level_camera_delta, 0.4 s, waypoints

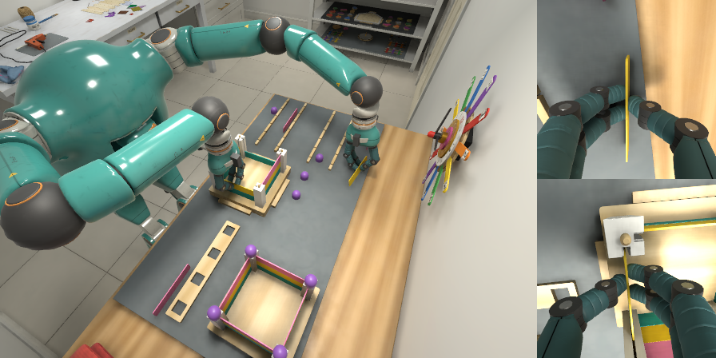R -111 571 433, 4 100 6, 47 -7 88, 0, tips 0 -6 145, 12 7 146, -12 8 146. L 254 619 527, 15 98 -13, 76 -19 -62, 0, tips 0 8 145, 12 -6 146, -12 -5 146. Camera 651, -2 79 61, 100 3 0

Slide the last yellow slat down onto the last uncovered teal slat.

R500502500500500500501t500508497i500492497m500494497 L500496500500500500501t500487493i500510495m500511495
